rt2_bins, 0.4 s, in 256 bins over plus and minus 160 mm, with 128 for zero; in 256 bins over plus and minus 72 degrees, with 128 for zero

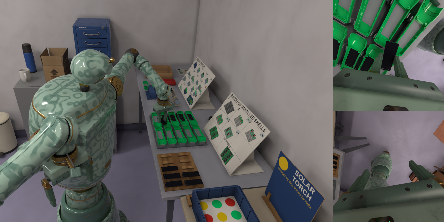R 238 -364 317, 1 1 -100, -43 -90 -1, 110. L 302 443 81, 0 1 -100, -70 -71 0, 31. Base. Camera 601 -789 895, -19 84 -51, 97 25 6

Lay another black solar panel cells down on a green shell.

0 128 128 128 128 128 128 0 89 179 124 128 128 99 197 128 128 128
